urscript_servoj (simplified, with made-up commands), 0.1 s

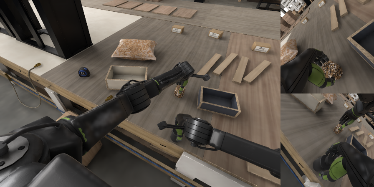R joints 68 19 -94 109 -148 76 -104, 432 36 65, 0 -1 -100, 94 35 -1, 54, tips 15 12 124, 21 83 126, 4 80 125, -12 81 122, -28 79 109. L joints 67 0 -50 28 22 -56 40, 721 111 63, 0 1 -100, -98 -18 0, 54, tips 14 -13 124, 21 -82 126, 4 -82 125, -12 -79 122, -27 -81 109. Torso joints 263. Camera 92 40 613, 61 34 -72, 49 -87 0
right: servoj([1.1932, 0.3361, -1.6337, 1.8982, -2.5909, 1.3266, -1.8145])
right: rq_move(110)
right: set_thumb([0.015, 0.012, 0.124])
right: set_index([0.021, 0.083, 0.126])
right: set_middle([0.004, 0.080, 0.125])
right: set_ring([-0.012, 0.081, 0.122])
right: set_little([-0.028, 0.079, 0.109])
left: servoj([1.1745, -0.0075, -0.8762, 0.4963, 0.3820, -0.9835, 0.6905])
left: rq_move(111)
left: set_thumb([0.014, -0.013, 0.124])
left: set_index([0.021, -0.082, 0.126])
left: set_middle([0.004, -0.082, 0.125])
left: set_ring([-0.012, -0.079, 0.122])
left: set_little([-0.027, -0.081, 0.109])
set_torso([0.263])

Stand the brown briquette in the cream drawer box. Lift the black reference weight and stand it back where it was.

right: servoj([1.1812, 0.3348, -1.6427, 1.8829, -2.6082, 1.3100, -1.8123])
right: rq_move(131)
right: set_thumb([0.015, 0.016, 0.124])
right: set_index([0.021, 0.078, 0.126])
right: set_middle([0.004, 0.075, 0.125])
right: set_ring([-0.012, 0.076, 0.122])
right: set_little([-0.028, 0.074, 0.109])
left: servoj([1.1685, -0.0175, -0.8775, 0.4682, 0.3772, -0.9577, 0.6919])
left: rq_move(151)
left: set_thumb([0.016, -0.021, 0.124])
left: set_index([0.021, -0.075, 0.125])
left: set_middle([0.004, -0.078, 0.125])
left: set_ring([-0.012, -0.075, 0.122])
left: set_little([-0.027, -0.076, 0.109])
